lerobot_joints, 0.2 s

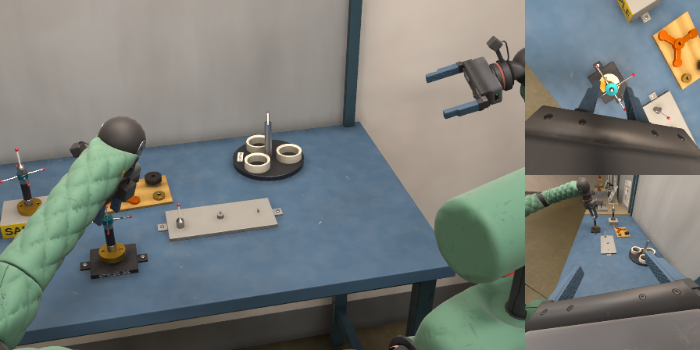R joints 50 38 -4 112 -74 83 -35, 710 -253 1141, 22 93 -28, 95 -15 26, 110. L joints 101 72 -84 112 -101 100 76, 723 500 995, 27 22 -94, 63 -77 0, 42. Torso joints 479. Camera -530 570 1863, 80 -26 -54, -32 -95 -1
{"right_j1.pos": 49.7, "right_j2.pos": 37.9, "right_j3.pos": -4.5, "right_j4.pos": 112.0, "right_j5.pos": -74.1, "right_j6.pos": 83.1, "right_j7.pos": -35.3, "right_grip.pos": 100, "left_j1.pos": 100.7, "left_j2.pos": 71.7, "left_j3.pos": -83.7, "left_j4.pos": 111.8, "left_j5.pos": -101.3, "left_j6.pos": 99.5, "left_j7.pos": 76.5, "left_grip.pos": 39, "t1.pos": 478.9}

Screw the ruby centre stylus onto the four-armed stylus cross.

{"right_j1.pos": 49.6, "right_j2.pos": 37.9, "right_j3.pos": -4.5, "right_j4.pos": 112.0, "right_j5.pos": -74.0, "right_j6.pos": 83.1, "right_j7.pos": -35.3, "right_grip.pos": 100, "left_j1.pos": 101.6, "left_j2.pos": 69.8, "left_j3.pos": -82.7, "left_j4.pos": 110.8, "left_j5.pos": -100.5, "left_j6.pos": 101.1, "left_j7.pos": 74.5, "left_grip.pos": 39, "t1.pos": 478.9}
